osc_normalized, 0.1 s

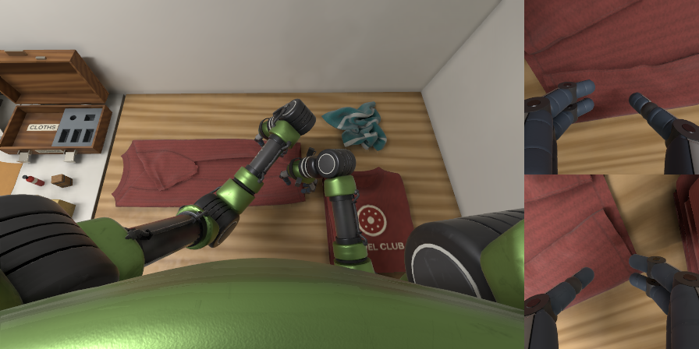R 360 -119 64, -1 0 -100, -34 -94 1, 39, tips 0 -29 145, 12 27 147, -12 27 146. L 494 -37 70, 0 -3 -100, 37 93 -3, 38, tips 0 29 146, 12 -27 146, -12 -27 147. Base. Head 0 68. Camera 90 -1 827, 37 0 -93, 0 -100 0

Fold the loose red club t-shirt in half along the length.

[-0.021, 0.007, -0.016, -0.010, -0.012, 0.068, 0.39, 0.000, 0.000, 0.000, 0.000, 0.000, 0.000, 0.000, 0.000, 0.000, 0.050, -0.087, -0.019, 0.003, 0.003, 0.076, 0.39, 0.000, 0.000, 0.000, 0.000, 0.000, 0.000, 0.000, 0.000, 0.000, 0.000, 0.000, 0.000, 0.000, 0.000]
